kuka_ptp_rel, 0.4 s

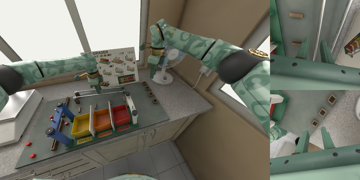R joints 100 11 -86 59 -129 120 120, 571 -81 233, 0 0 -100, 92 -38 0, 31. L joints 96 37 -105 72 124 -92 -14, 560 268 100, -1 0 -100, 97 24 -1, 28. Torso joints 401. Base. Camera 129 4 532, 72 3 -70, 4 -100 0

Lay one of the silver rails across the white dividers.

R: PTP_REL {A1 -0.03, A2 -0.05, A3 -0.02, A4 -0.21, A5 0.02, A6 -0.04, A7 -0.14}
L: PTP_REL {A1 -0.52, A2 -1.48, A3 -0.20, A4 -2.89, A5 0.45, A6 0.34, A7 3.13}
